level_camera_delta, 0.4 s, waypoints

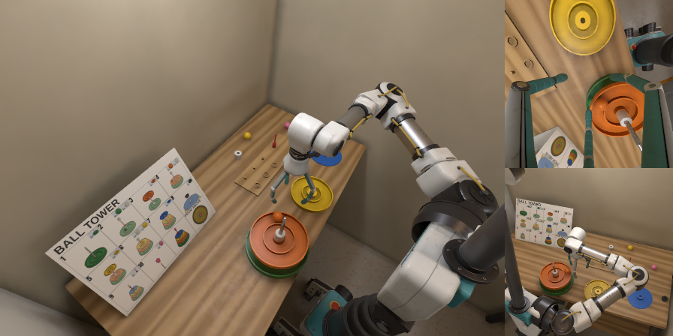R 164 734 509, 0 100 -2, 1 -2 -100, 98, tips 0 -55 200, 48 28 200, -48 27 200. Base. Camera 862, 4 76 65, 100 -5 0

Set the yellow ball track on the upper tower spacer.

R616551585502500500501t500500500i500500500m500500500 B500500500
